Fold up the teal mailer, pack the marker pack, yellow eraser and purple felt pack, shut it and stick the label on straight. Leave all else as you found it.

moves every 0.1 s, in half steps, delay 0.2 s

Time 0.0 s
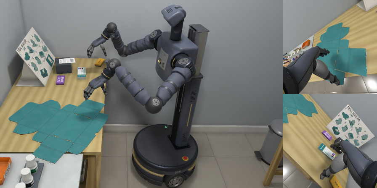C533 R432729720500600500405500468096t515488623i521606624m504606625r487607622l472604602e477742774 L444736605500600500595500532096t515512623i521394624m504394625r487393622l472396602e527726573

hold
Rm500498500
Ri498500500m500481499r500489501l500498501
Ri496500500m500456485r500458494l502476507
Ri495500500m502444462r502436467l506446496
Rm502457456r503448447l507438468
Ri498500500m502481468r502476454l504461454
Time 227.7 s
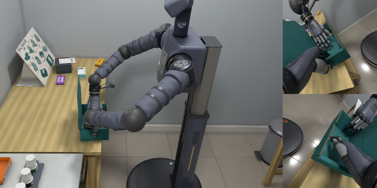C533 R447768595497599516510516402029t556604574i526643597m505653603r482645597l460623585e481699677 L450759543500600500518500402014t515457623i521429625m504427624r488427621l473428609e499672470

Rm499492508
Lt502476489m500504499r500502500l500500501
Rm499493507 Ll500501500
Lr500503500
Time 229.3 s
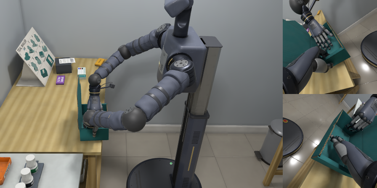C533 R447768595497599516510516402029t556604574i526643597m504653602r482645597l460623585e481699677 L450759543500600499518499402007t515455623i521433624m505431624r487431621l473431609e499672469

Ll500501500
Li499511497r500502500
Lr500503500l500501500
Rm500494507 Lm500503500
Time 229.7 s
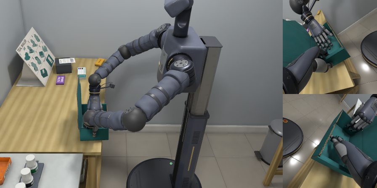C533 R447768595497599516510516402029t556604574i526643597m504653602r482645597l460623585e481699677 L450759543500600499518499402005t515454623i521435624m505433623r487432621l473432609e499672469

Lt503476488r500503499l500501500
Lm500503499r500503499
Lt503475488m500503499l500501500
L500504507
L500512507l500501500
Rm500494506 L500520507m500503499
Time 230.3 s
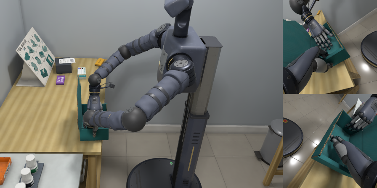C533 R447768595497599516509516402030t556604574i526643597m504653603r482645597l460623585e482699677 L450759543500600499518499402005t515454623i521436624m504434624r487433621l473432609e499672470

L498530506l500502500
Rm501495506 L499538504t504471485i500510496
Rm501496505 L501544506i500510497
Rm502495505 L501538506l500501500
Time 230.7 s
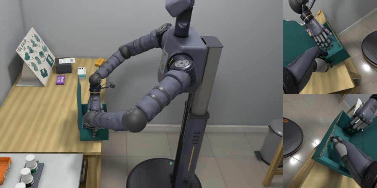C533 R448768595497599517509517402029t556604574i526643597m503652603r482645597l460623585e481699677 L450760543499600500518501402004t515455624i521436624m504435623r487434621l473433609e499673470

Rm502493507
Rm502494506 L501516506
Rm502496505 L501508506
hold
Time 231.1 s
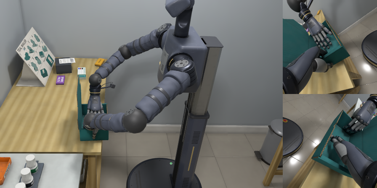C533 R447768595497599517509517402029t556604574i526643597m503653603r482645597l460623585e481699677 L450762543499600500518501402004t514454624i521436624m504434623r487434621l473433609e499675471

Rm502495505
Rm501496504
hold
R502510501m502495505
